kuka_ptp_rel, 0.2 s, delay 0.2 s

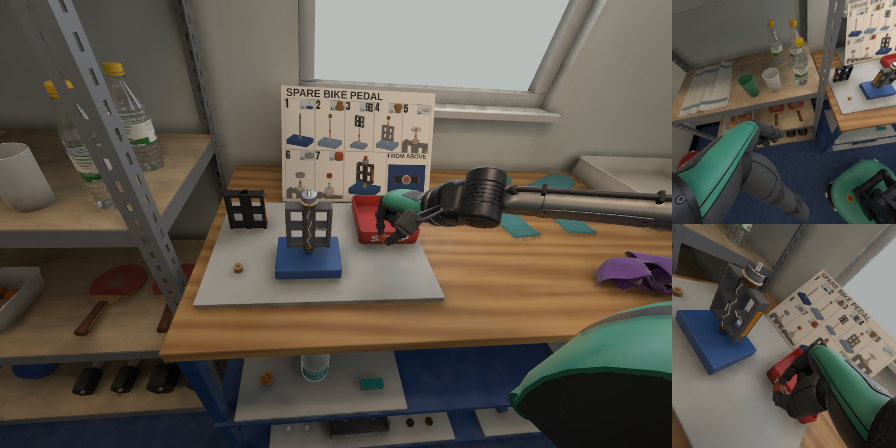R joints 51 104 -55 133 50 -38 54, 455 -347 929, 19 -1 -98, 98 4 19, 2, tips 15 35 124, 16 59 126, 7 45 64, -10 42 57, -21 41 52. L joints 92 71 -34 96 103 -115 32, 401 346 1209, -31 -28 -91, -95 13 29, 96, tips 15 12 123, 21 -106 124, 4 -106 125, -13 -107 122, -28 -104 102. Torso joints 227. Base. Head -28 32. Camera 143 -42 1289, 67 -40 -63, -47 -88 7

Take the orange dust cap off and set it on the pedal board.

R: PTP_REL {A1 -0.98, A2 -1.02, A3 2.38, A4 -2.72, A5 9.45, A6 -1.83, A7 -14.54}
R: GRIP(0.1)
